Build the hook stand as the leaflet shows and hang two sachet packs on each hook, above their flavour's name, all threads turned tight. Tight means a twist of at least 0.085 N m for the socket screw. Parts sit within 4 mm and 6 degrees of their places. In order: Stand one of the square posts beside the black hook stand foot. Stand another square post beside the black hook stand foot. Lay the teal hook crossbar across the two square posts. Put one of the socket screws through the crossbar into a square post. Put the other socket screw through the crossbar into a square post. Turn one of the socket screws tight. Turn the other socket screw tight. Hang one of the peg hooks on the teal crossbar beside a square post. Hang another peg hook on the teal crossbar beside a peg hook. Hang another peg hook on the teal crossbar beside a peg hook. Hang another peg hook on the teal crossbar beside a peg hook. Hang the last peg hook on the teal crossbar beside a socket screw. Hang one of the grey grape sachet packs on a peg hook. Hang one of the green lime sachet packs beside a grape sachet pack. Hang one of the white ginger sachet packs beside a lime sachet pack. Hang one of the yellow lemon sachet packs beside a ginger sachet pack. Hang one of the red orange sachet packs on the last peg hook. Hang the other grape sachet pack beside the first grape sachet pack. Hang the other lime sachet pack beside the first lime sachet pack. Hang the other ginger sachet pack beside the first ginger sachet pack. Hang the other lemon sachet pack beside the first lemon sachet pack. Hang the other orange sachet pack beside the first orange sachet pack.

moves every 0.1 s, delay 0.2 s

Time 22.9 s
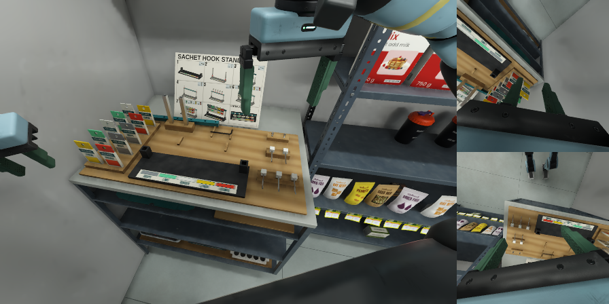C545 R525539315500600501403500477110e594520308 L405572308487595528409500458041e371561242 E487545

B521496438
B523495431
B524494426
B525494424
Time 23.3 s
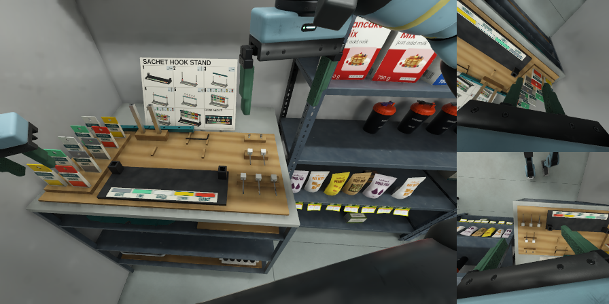C545 R525539315500600501403500477110e594520308 L405572308487595528409500458041e371561242 E487545

B525495426
B524495428
B522495433
B519496441
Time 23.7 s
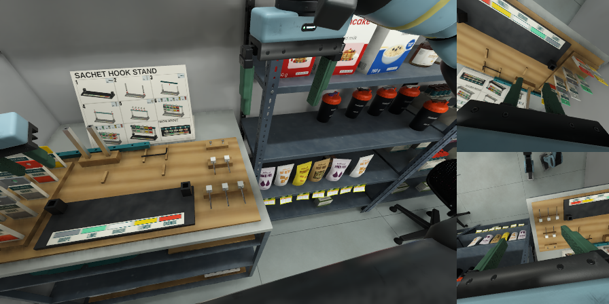C545 R525539315499600501403500477110e593520308 L404572308487595528409500458041e371561242 E487545

B516497451
B512497462
B508498474
B504499487
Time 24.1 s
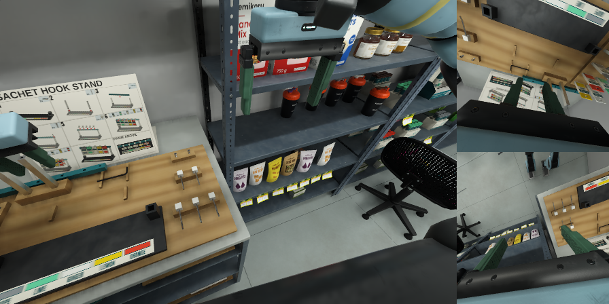C545 R525539315499600500403499477110e593520307 L404572308487595528409500458041e371561242 E487545

hold
hold
hold
R500500500
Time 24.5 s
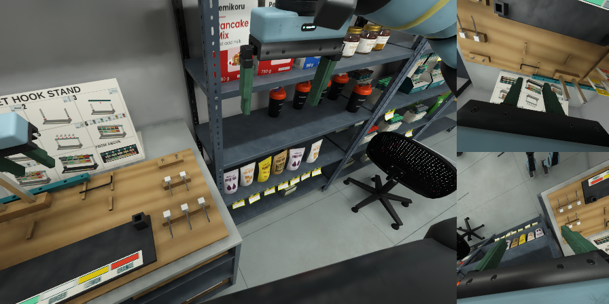C545 R525539315499600500403500477110e593520308 L404572308487595528409500458041e371561242 E487545

hold
hold
hold
E504500
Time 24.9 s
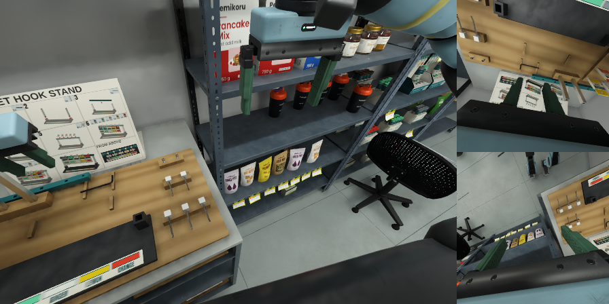C545 R525539315500600501403500477110e594520308 L404572308487595528409500458041e371561242 E487545

E520499
E549497
E582495
E613494
E634493
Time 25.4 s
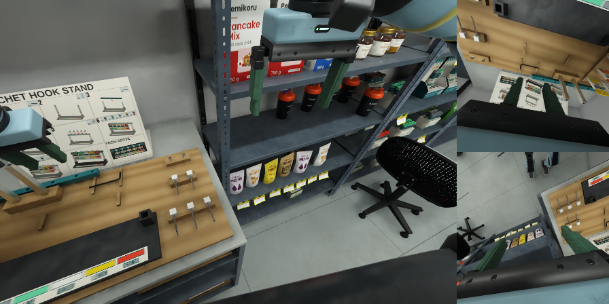C545 R532539313500600501401500484110e599520301 L411572315489595529406500465041e373561252 E491545

E644492
E641492
E625493
E599495
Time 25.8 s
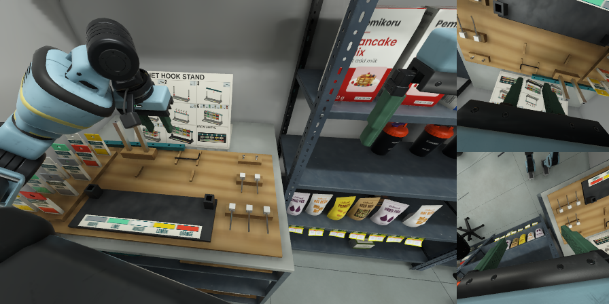C543 R571540286500600501407500536110e624520242 L468572349505595530401500517041e403561314 E522543

E564497
hold
hold
hold
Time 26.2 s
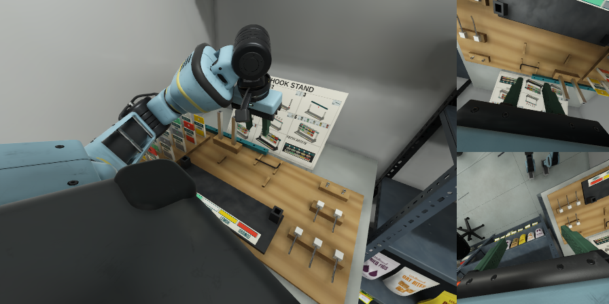C542 R591540249500600501434500575110e618521185 L528573352518595525420500560041e454562350 E549542

hold
hold
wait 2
Le496493501
Le491484503
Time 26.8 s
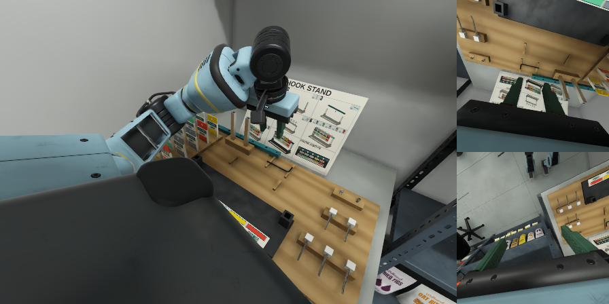C542 R592540245500600501437500578110e616521180 L533573350519595524423500563041e460562352 E551541

Le488479503
Le488478503
Le489478502
Le491480501
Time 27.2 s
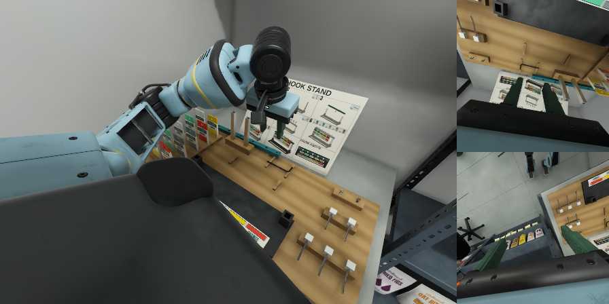C542 R592540245500600501437500578110e616521180 L533573350519595524423500563041e457557353 E551541

Le492479500
Le492481500
Le493481499
Le493481499
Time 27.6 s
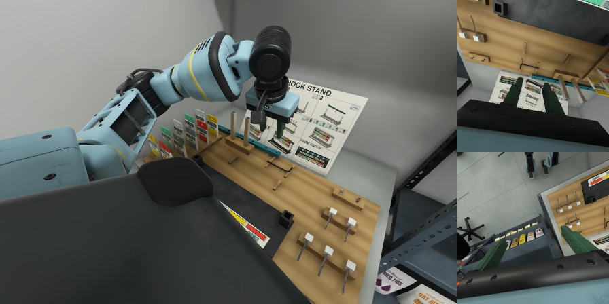C542 R592540245500600501437500578110e616521180 L533573350519595524422500563041e452547353 E551541

Le494480498
L500501499e496482498
Le496480497
Le497482497
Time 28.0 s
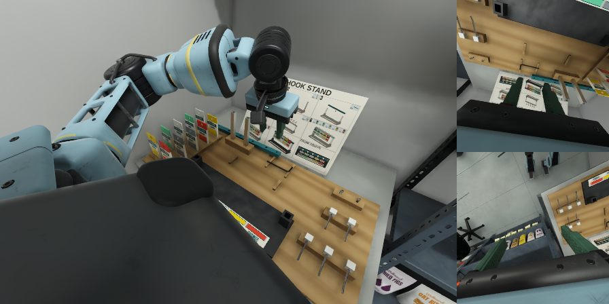C542 R592540245500600501437500578110e616521180 L533573350519595524422500563041e450539353 E551541

Le495483497
Le497484497
Le498483497
hold
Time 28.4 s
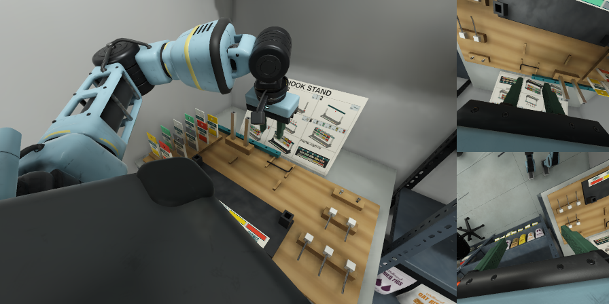C542 R592541245500600501437500578110e616521180 L533573350520595524422500563041e448531352 E551541

hold
hold
R496509508502494499460e499497500 L493510515501500499500
R492517515503488498460e497491500 L486520529502500499500
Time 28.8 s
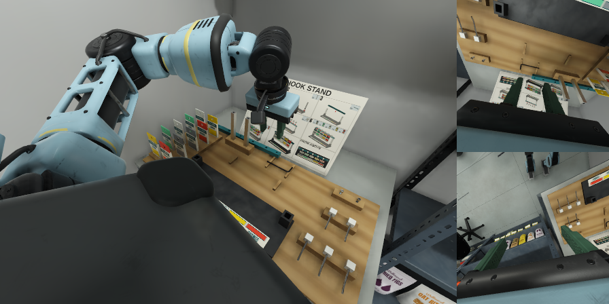C542 R592540245500600501437500578110e616521180 L533573350520595524422500563041e447527351 E551541

R489521519504485497460e497491501 L482525536502500498500
R489520519504485497460e497492502 L483524536503501498500
R491521518504486498460e499497506 L483525534503501498500
R491519518504486498460 L484523534503500498500e480513496
